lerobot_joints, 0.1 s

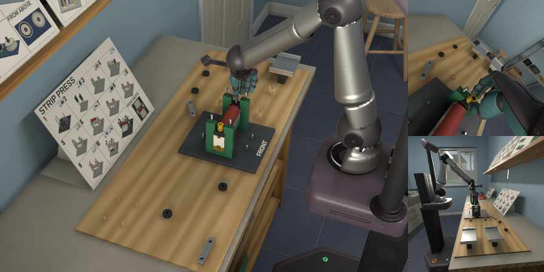R joints 4 17 -6 115 -50 46 107, 457 -165 162, 2 -1 -100, 17 -98 1, 15, tips 15 32 124, 21 61 126, 4 61 125, -12 55 122, -28 57 109. Torso joints 655. Base. Camera 15 1202 1237, 28 -70 -66, -93 -38 0
{"j1.pos": 3.6, "j2.pos": 17.3, "j3.pos": -5.8, "j4.pos": 115.2, "j5.pos": -50.5, "j6.pos": 45.5, "j7.pos": 107.3, "grip.pos": 15, "thumb_x.pos": 15.2, "thumb_y.pos": 31.6, "thumb_z.pos": 124.4, "index_x.pos": 21.1, "index_y.pos": 60.9, "index_z.pos": 125.8, "middle_x.pos": 4.1, "middle_y.pos": 61.3, "middle_z.pos": 125.1, "ring_x.pos": -12.1, "ring_y.pos": 55.1, "ring_z.pos": 121.9, "little_x.pos": -27.6, "little_y.pos": 56.7, "little_z.pos": 108.9, "t1.pos": 654.5, "forward.pos": 0.0, "left.pos": 0.0, "turn_left.pos": 0.0}

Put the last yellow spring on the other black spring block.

{"j1.pos": 3.2, "j2.pos": 18.3, "j3.pos": -6.2, "j4.pos": 115.3, "j5.pos": -51.7, "j6.pos": 45.2, "j7.pos": 108.6, "grip.pos": 13, "thumb_x.pos": 15.3, "thumb_y.pos": 32.7, "thumb_z.pos": 124.1, "index_x.pos": 21.0, "index_y.pos": 59.7, "index_z.pos": 125.5, "middle_x.pos": 4.0, "middle_y.pos": 60.9, "middle_z.pos": 124.5, "ring_x.pos": -12.1, "ring_y.pos": 55.1, "ring_z.pos": 121.9, "little_x.pos": -27.7, "little_y.pos": 56.7, "little_z.pos": 108.9, "t1.pos": 654.5, "forward.pos": 0.0, "left.pos": 0.0, "turn_left.pos": 0.0}
